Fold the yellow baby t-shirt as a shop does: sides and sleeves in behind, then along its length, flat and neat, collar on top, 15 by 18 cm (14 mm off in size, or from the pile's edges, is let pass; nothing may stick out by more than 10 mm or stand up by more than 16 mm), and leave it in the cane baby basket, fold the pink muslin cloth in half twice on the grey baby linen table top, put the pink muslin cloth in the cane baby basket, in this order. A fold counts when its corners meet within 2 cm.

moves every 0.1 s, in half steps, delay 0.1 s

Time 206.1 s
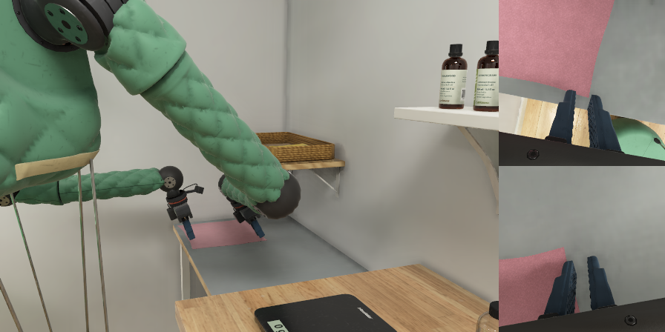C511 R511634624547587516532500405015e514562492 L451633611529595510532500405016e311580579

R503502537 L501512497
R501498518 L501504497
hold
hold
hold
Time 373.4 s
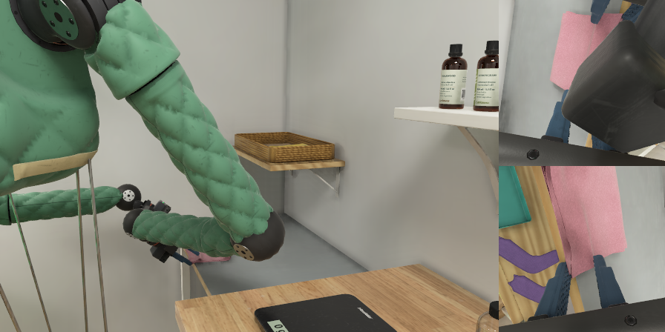C511 R457638580569564534561423520028e504579472 L444628603578563504439577479020e286586549

R489496492503498498500
R489496492503498498500
R489498492503498498500e498498508
R487496493503498496500
R487496493503498496500
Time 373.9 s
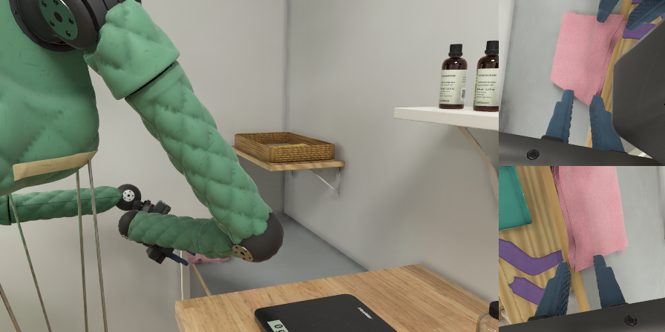C511 R454638579569562537559422520028e503579472 L444628603578563504439577479020e286586549

R487496493503498498500
R487496493503498498500
R487496493503496498500
R489496492
R492496493502498499500
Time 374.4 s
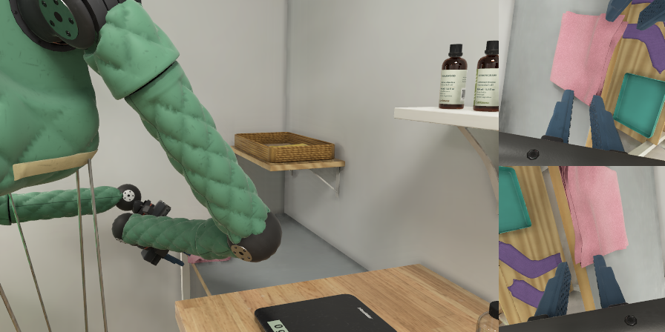C511 R451638578570559540557420519028e502580472 L444628603578563504439577479020e286586549

R492498493
R493498495502498499500
hold
hold
hold
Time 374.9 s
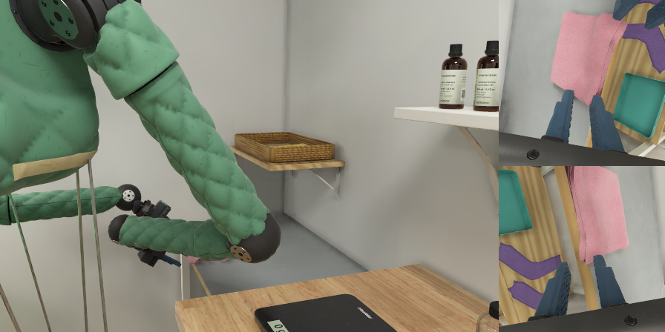C511 R449638577570558542556419519028e502580472 L444628603578563504439577479020e286586549

L505496497500500504500
L509496495500498509500
L515494494499498514500
L519496494496498518504
L525494495497498523500
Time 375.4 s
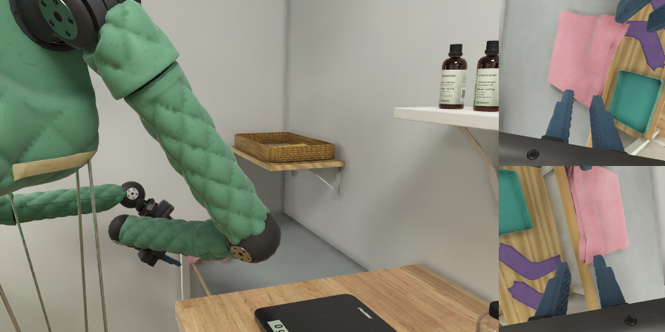C511 R449638577570558542556419519028e502580472 L446628602573568504434572478020e289587549

L525494495498496524500
L523494496499496526500
L524496493497496527506
L524496493497496527506e567512522
L524496493497496527500
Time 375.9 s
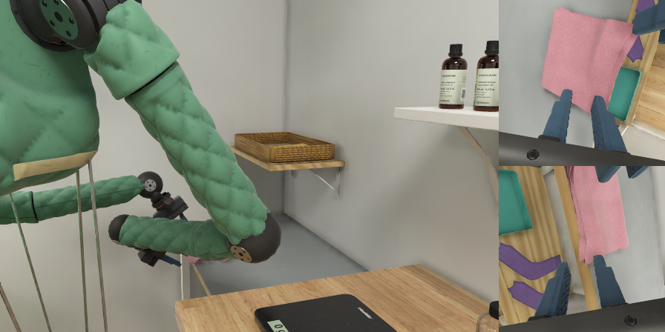C511 R449638577570558542556419519028e502580472 L452628602556583504421555474026e302590554

L524496493497496527497
L523494496497496527500
L521496493497498527500
L522498494497498527500
L526500492498498524500
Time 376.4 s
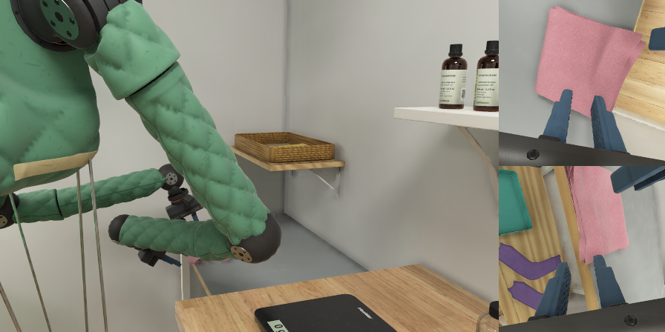C511 R449638577570558542556419519028e502580472 L458627601535594503411534470023e318591560

L528504493498498524500
L528510493497498523505
L527514494497500523503
L524520493498500524500
L520520495499500523500
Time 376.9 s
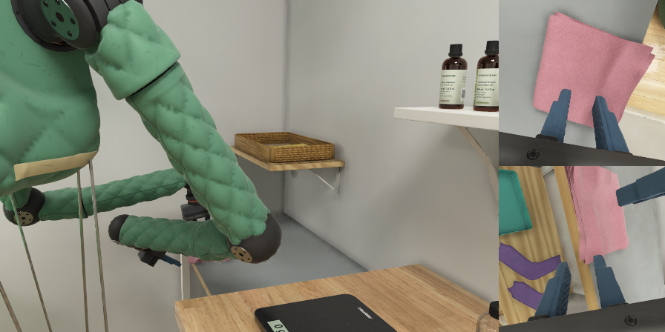C511 R449638577570558542556419519028e502580472 L465631600515599501406514469028e334591565

L515524494499500519500
L508526498499500514500e544498501
L503524496499500510500
L503516496498500505500
L501508497
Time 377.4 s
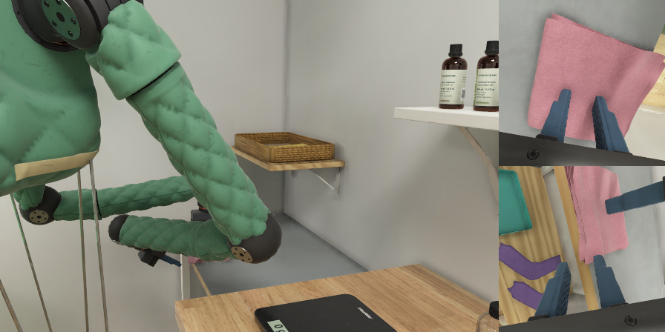C511 R449638577570558542556419519028e502580472 L468637599501600500405501469026e345590566

L500502500
hold
hold
L499500498
L499504498
L499504498
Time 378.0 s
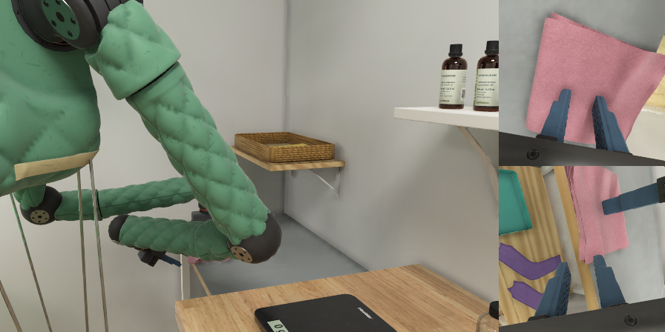C511 R449638577570558542556419519028e502580472 L468639599501600499405500469026e346590566

L501502497
L501500497
hold
L499498498
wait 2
L499498498
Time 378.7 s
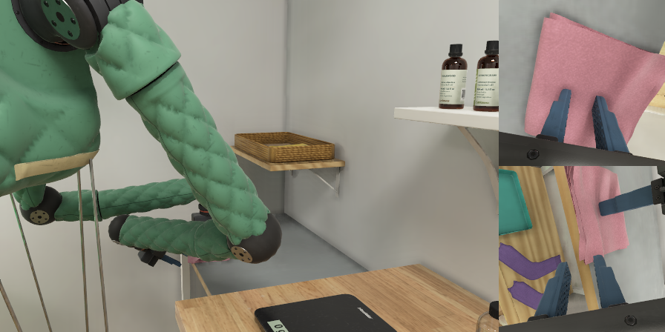C511 R449638577570558542556419519028e502580472 L468640599501600499405500469026e346590566

L499500498
hold
L499500498
L499500498
L499502498
L502502499501498502500
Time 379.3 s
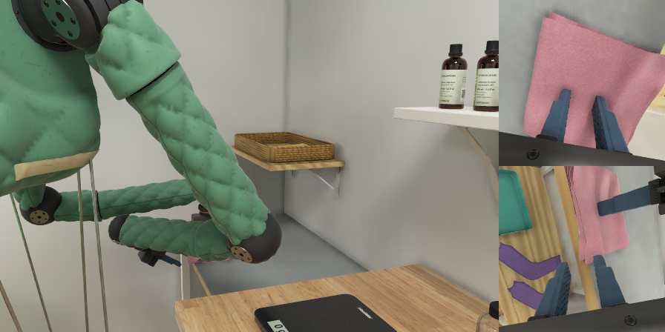C511 R449638577570558542556419519028e502580472 L468641599501600499405500469026e346590566

L504500500
L506502499500498500500
L507500501500498500500
L510500501500496500500
L513500502
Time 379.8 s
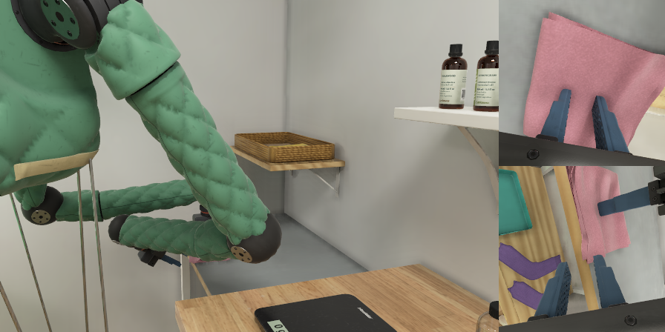C511 R449638577570558542556419519028e502580472 L469641600500600500406500467026e347590566

L512500500500496500500
L512500500
L511500499500496500500
L509500500
hold
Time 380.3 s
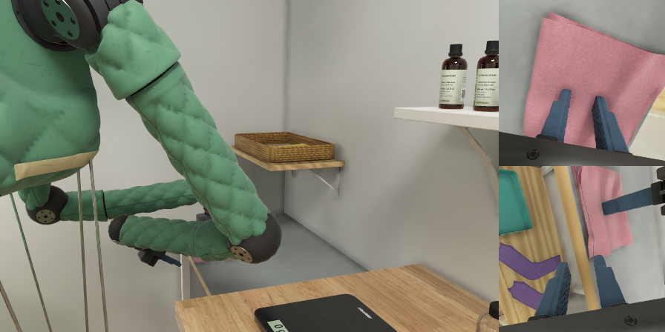C511 R449638577570558542556419519028e502580472 L472641601500600500407500464026e350590566

L502500499
hold
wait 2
L501492497
L501484497
L501476497
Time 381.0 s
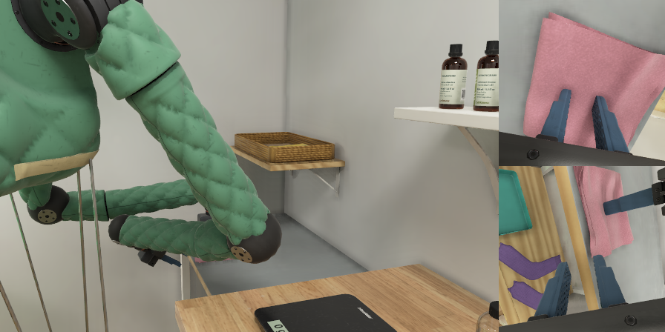C511 R449638577570558542556419519028e502580472 L472641601500600500407500463026e351590566

L499472498
L499470498
L499470498
L501478497
hold
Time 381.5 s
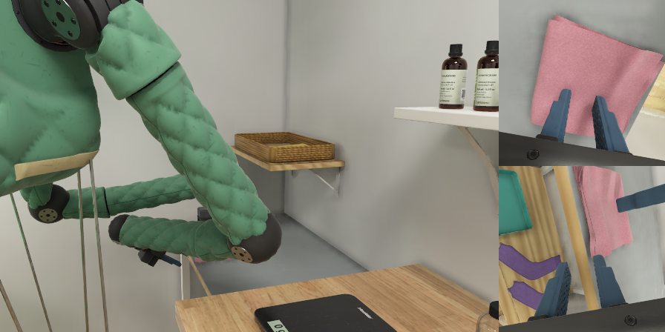C511 R449638577570558542556419519028e502580472 L472634601500600500407500464026e351589567

hold
L499498498
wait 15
L499508498
L499520498
L501526497
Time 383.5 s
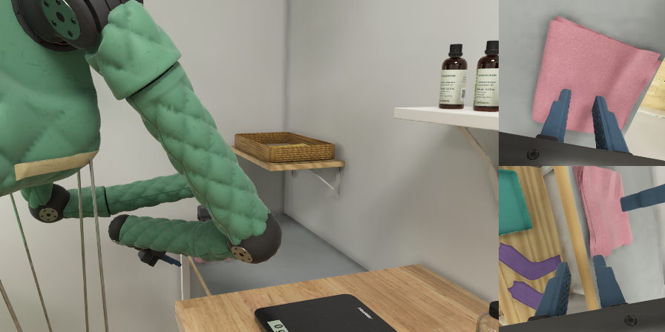C511 R449638577570558542556419519028e502580472 L473634601500600500407500463026e351589567

L501524497
L499518498
L499510498
L499502498
hold
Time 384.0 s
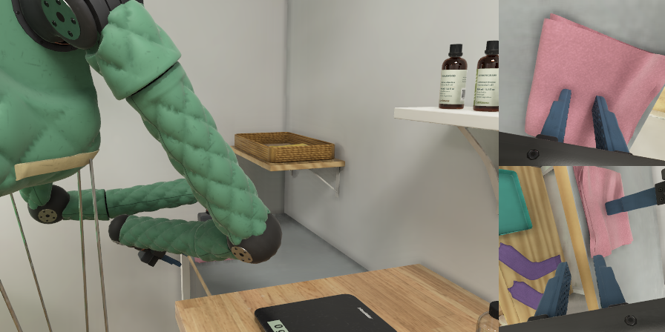C511 R449638577570558542556419519028e502580472 L473640601500600499407500463026e351590566

L499498498
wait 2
L499498498
L499500498
hold
L499500498
L498500497
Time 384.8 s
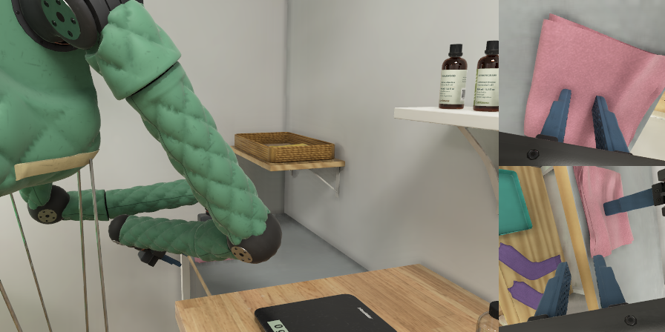C511 R449638577570558542556419519028e502580472 L473641601500600500407500464026e351590566

L495500496
L491500496
L488500495
L485500494
L484500493
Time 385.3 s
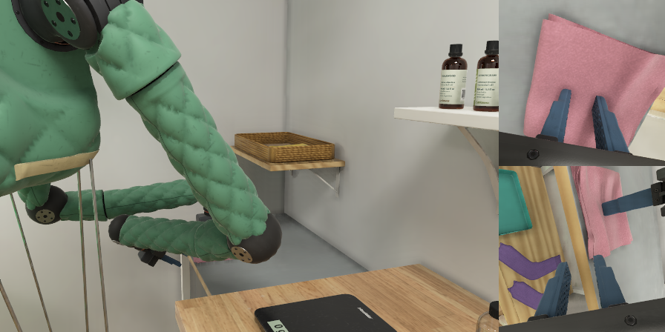C511 R449638577570558542556419519028e502580472 L471641600500600500407500464026e350590566

L483502491
L483500491
L484500493
L484502493
L487500493
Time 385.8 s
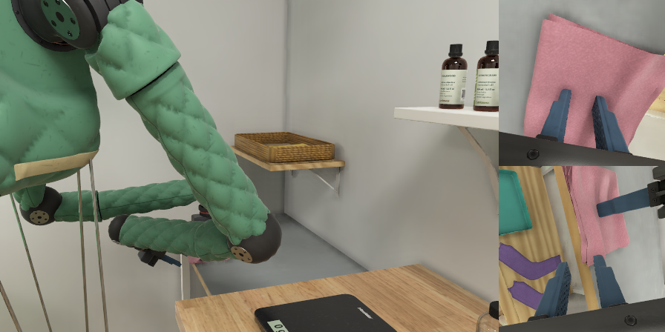C511 R449638577570558542556419519028e502580472 L467641599500600500407500464026e346590565

L487500493
L490502494
L493500495
hold
hold
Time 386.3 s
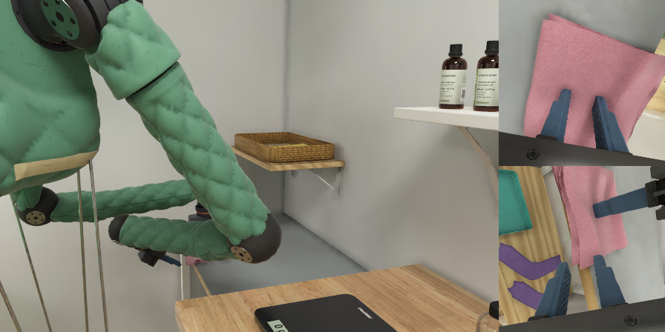C511 R449638577570558542556419519028e502580472 L465641598500600500407500464026e343591565

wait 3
R499498498502500499500 L498492497
R499498498502500499505 L499482498501500497500
R499498498502498499500 L499472498502500495500
R498498497503496498503 L497464499502500492504
R498498497503496498500 L493464499503500485500
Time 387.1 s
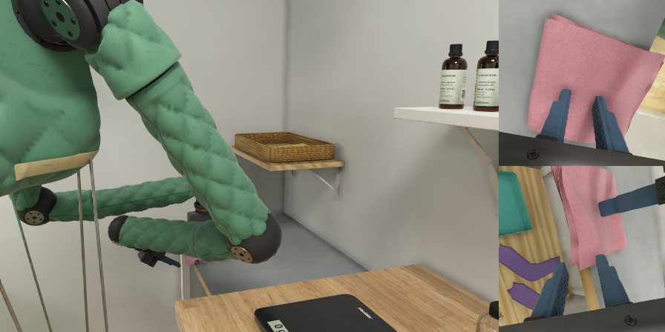C511 R449638577570557543555419519033e502580472 L465637598503600500407502464026e342591565

R499500498503496498500 L487472501504502479500
L479476503505504476500
R500500496502498499500 L476478502505504476500
R500500496503498501500 L473482501506502478500
R501500497503496501503 L473484501506502478500
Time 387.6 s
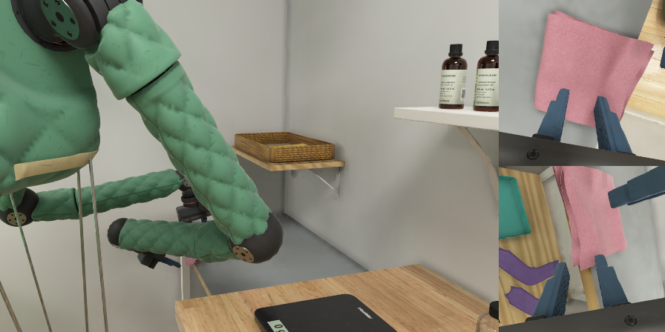C511 R449638577569555546554418518031e503580471 L460631599521598504408521466030e330591564

R499500498503496498500 L471486502507502475500
R499500498503496498505 L472490500507502475500e439500477
R499500498503496498500 L470494501507502475500e440500474
R502500499504496495500 L475496500507502475505e445498476
R502502499504496495500 L472500500507502475500e441494476
